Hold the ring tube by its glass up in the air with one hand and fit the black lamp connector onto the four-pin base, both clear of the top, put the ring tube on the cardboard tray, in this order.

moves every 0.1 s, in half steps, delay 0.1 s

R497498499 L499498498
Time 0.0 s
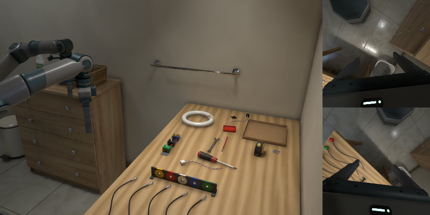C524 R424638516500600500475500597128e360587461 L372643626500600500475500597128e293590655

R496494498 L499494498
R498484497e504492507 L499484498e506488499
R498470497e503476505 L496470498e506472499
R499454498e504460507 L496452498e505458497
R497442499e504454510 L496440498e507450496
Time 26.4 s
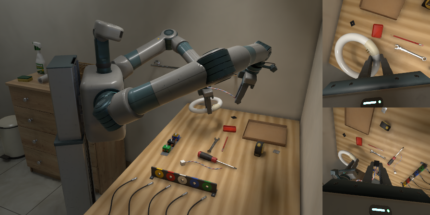C524 R589626554482592534475529408019e544561468 L569668616521595523509522403029e512574668

R467496546490524534500 L483486457518542491500
R467496546489524532500 L485486456519542493500e515478463
R469494545488522533500 L484486454519542493500e515476460
R467494546488522533500 L484484454521540492500e516476457
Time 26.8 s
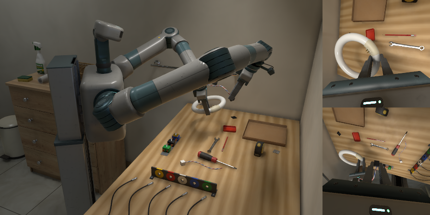C524 R584625563468589532457517411019e547562478 L566666608533591525485531406029e514571663

R468494548485522533500 L482484455522540494500e517478452
R468494548485522533500 L485484456524540493500e516478450
R469496545482520532500 L485484456524540493500e517478447
R466498544482520532500 L485484456526540493500e518478442
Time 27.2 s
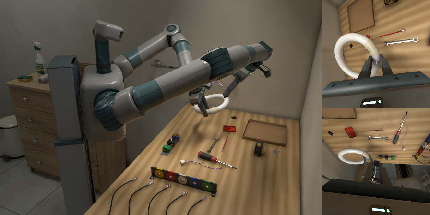C524 R578624571454584530444499417019e549565490 L564664600543586527464544418029e516566655

R463506544479520531500 L484484454526538493500e518478437
R460520541481518530500 L484484454526538493500e516478434
R455548530484514524500 L484484454529536494500
R452574518488510519500 L483484457529534494500
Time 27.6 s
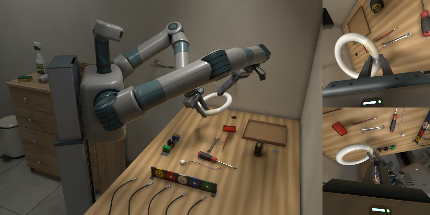C524 R573626579442577527436478426019e550570501 L561661592553580528449557436029e519562644

R457584503 L485486460527530495500
R466576495498504504500e511524484 L487488468523526495500
R475556494 L490490476517518497500
R481538495 L492492484511512498500
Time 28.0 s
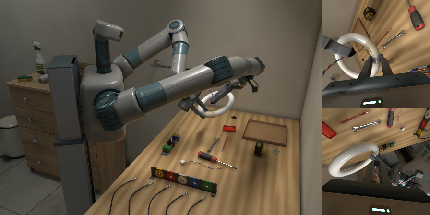C524 R566639581437573525436468430019e552575500 L559659586561573530440568457029e521558632

R489520497 L495494491505506497500
R495508499
hold
hold
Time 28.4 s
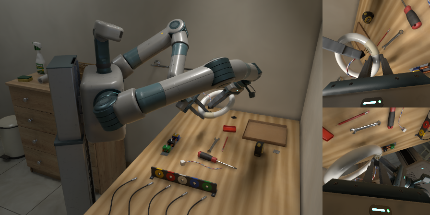C524 R564644580437574526435469431019e553576498 L558659583564571530439570464029e521557629

hold
hold
hold
R499498498
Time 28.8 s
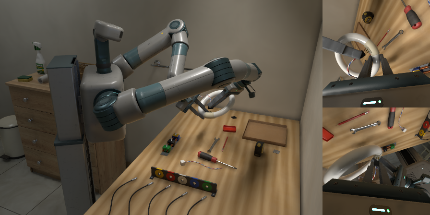C524 R564644580437574526435469431019e553576498 L558659583564571530439570464029e521557629

L499498498
hold
hold
hold
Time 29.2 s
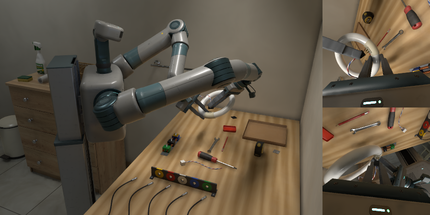C524 R564644580437574526435469431019e553576498 L559659583564571530439570464029e521557628

hold
hold
hold
hold
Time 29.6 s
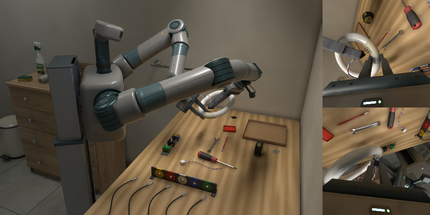C524 R564644580437574526435469431019e553576498 L559659583564571530439570464029e521557628

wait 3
R493502497
R491506496497500499500
R491508496
R493506497
R495506496499500498500
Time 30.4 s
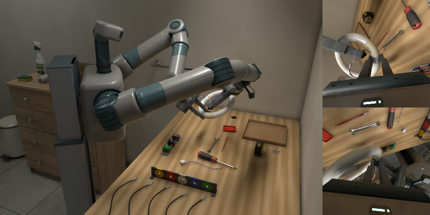C524 R563645580437574525435468431019e553575498 L559659583564571530439570464029e521557628

R497506495
R500506496
R500506496
R499508494 L498496501502500499500
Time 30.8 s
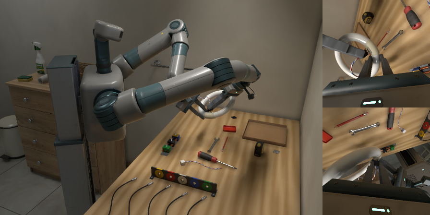C524 R563647579438574525435469431019e553576497 L558659583564571529439570464029e521557628

R499510494500500500500
R498512492501500502500
R496514490
R496518490500498504500
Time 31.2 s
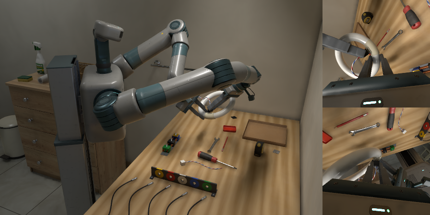C524 R563648579437574526435469431019e553577497 L558659583564571530438570465029e521557628

R495520489500498504500
R497522488500498504500
R497522488500498504500
R496524486
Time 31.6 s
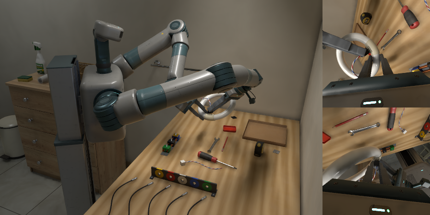C524 R563650578435571527436468430019e554579496 L558660583563572529437569466029e521558628

R494526487499498503500
R494524487499498503500
R493524485498498504500
R494524487498498504500
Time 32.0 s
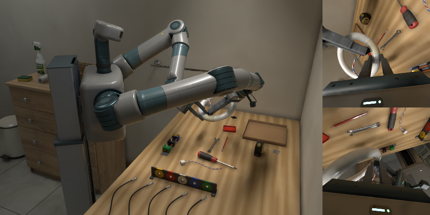C524 R563651577433569528438468429019e555583495 L558660582563572529436569466030e522558628

R494524487
hold
hold
hold
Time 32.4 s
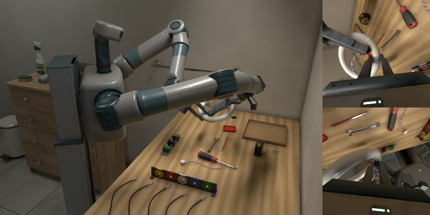C524 R564653576431566529439467428020e556585495 L558661582563573528435569467030e522558628

R491508494492500495500
R492500498491500494500
R492490502489500490500
R491484505489500490500
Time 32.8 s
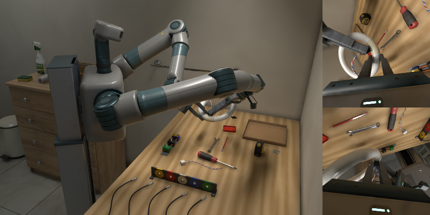C524 R564652577432568528438468429020e556584495 L558660582563572528436569466030e521558628

R491482508490500492500
R493482507493500493500
R493484507495500496500
R494484506
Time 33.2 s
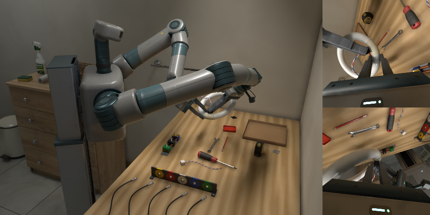C524 R563649578437574524436468430020e554578497 L558658583564571529438571465030e521557628

hold
hold
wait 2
R497498499500500500500
hold
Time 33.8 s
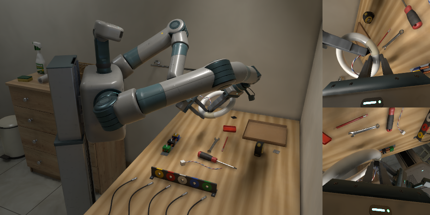C524 R563648578438575523435468431019e553577498 L558658583564570530439571464029e521557628

hold
hold
R497498499500500500500
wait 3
R497496499500500500510
hold
R497498499
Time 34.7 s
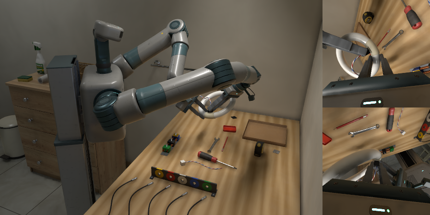C524 R563649578438575523435468431029e553577498 L558658583564571530439571464029e521557628

hold
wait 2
R497496499
R500490500
R506478499501498502500
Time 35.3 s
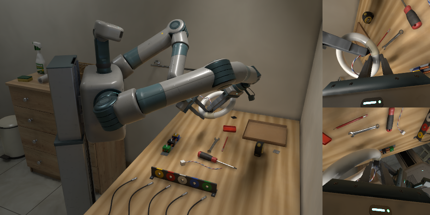C524 R563648578438575523435467431029e553577498 L559659583564571530439571464029e521557628

R518460496
R533440492
R551418488
R561404484
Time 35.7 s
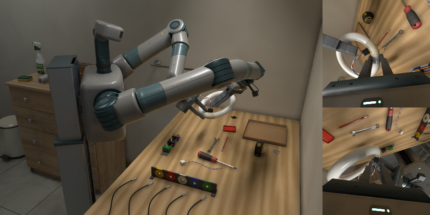C524 R567641577437574523436467430029e553576499 L559659583564571530439571464029e521557628

R559408485
R546424486
R525454492500500500500
R509478495
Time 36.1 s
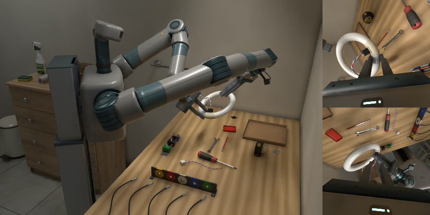C524 R578626575437574523436467431029e552576506 L559659583564571530439571464029e521557628

hold
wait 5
R496500500
hold
hold
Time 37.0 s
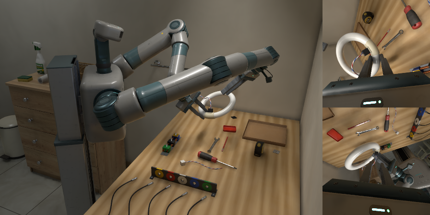C524 R578625575437574523436467430029e552576508 L559659583564571530439571464029e521557628

hold
R494498478 L518504506499502503500
R492498453 L539512514497504507500
R491498416499500498500 L568524524496504512500
R490500396e497470396 L590532529493506516500e498538567
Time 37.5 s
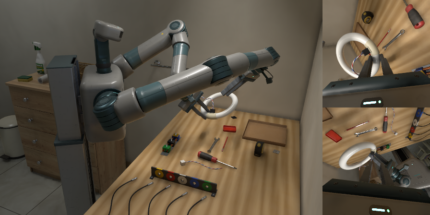C524 R578625570437574523436467431029e552575504 L563660585562573528436568464029e521558631

R489498394e493472401 L605534534493508519500e500542566
R489498409 L608536539493510519500e503546559
R490498434499500498500 L608536539492510517500e506550548
R492498456 L608536539492510517500e512554535
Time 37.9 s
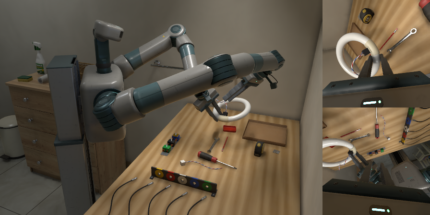C524 R576625553438575523435468431029e551570486 L581667590554581523426558465029e521565642

R494498475 L611536540492508517500e516558523
R495498489500500500500 L610534538492508517500e522564513
L610536538490510518500e526572505
L610534538490510518500
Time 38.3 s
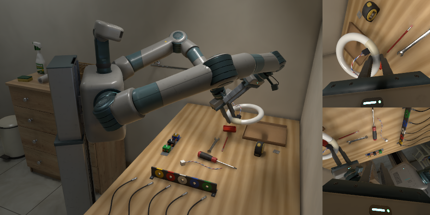C524 R576625549438575523435468431029e550568481 L600674597544588516418547466029e524574647

L610534538491510515500
L608534535491510515500
L594530532493508511500
L578524525495508510500
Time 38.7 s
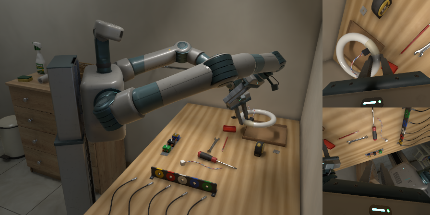C524 R576625549438575523435468431029e550568480 L620681604533594508411534469029e529588645

R497498499 L555516518497506507500
L537510510498504504500
L519502505
hold
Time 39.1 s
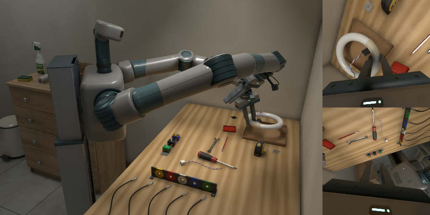C524 R576625548438575523435468431029e550568480 L630684607528596504409528471029e533599638

L502496499499500498500
hold
hold
L501514495502500499500
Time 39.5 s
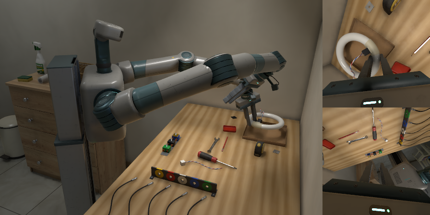C524 R576625549438575523435468431029e550568480 L630684607529596504409529471029e534601637

L505530490503500501500
L508546486505500501500
L509550488
L505546492
